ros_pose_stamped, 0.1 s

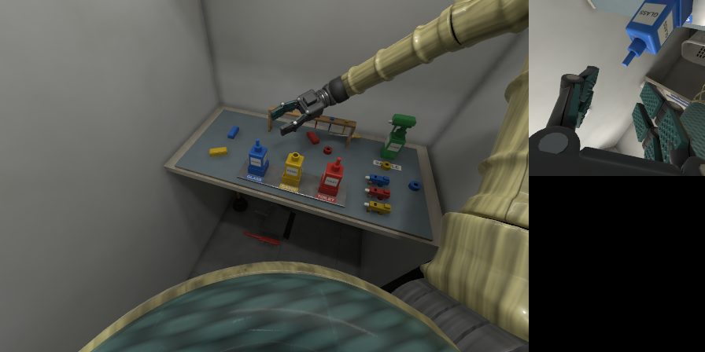R 694 -204 231, -16 94 -30, -90 -26 -34, 56. Camera 126 -19 642, 63 -14 -76, -22 -97 0
pose: {position: {x: 0.6936, y: -0.2044, z: 0.2314}, orientation: {x: -0.700, y: 0.400, z: 0.377, w: 0.456}}
gripper: {position: 0.0562}

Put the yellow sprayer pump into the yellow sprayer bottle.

pose: {position: {x: 0.7049, y: -0.2690, z: 0.2230}, orientation: {x: -0.806, y: 0.303, z: 0.262, w: 0.436}}
